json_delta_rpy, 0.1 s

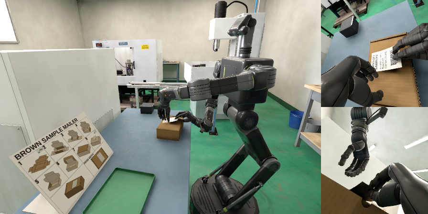R 364 -134 903, 91 -32 -28, 26 -9 96, 0, tips 15 41 124, 23 52 125, 6 52 125, -10 42 56, -22 42 51. L 442 -74 929, -11 13 -99, -15 98 14, 31, tips 15 -24 124, 21 -70 125, 4 -70 125, -12 -71 121, -28 -72 109. Base. Camera 565 980 1409, -7 -94 -34, -100 8 -2

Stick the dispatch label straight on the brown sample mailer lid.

{"left": {"position": {"x": -6.4, "y": -15.7, "z": -2.9}}}
